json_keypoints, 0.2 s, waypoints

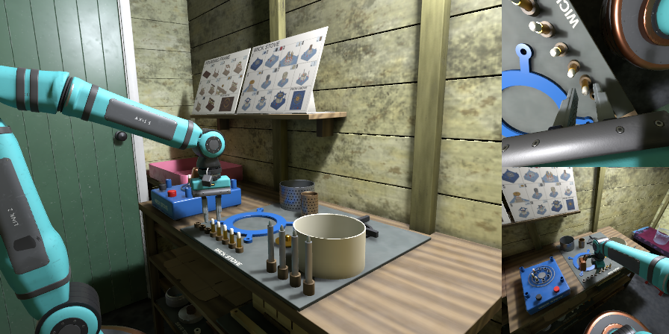R 457 -52 69, -1 0 -100, -94 35 0, 26. Camera 25 -885 391, 56 81 -18, 82 -58 -4
{"arm": {"points": [458.0, -52.5, 188.7, 478.8, -60.4, 68.6, 436.0, -44.6, 68.8]}}

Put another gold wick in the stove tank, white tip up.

{"arm": {"points": [457.7, -53.1, 171.7, 478.7, -60.9, 51.6, 435.9, -45.1, 51.8]}}
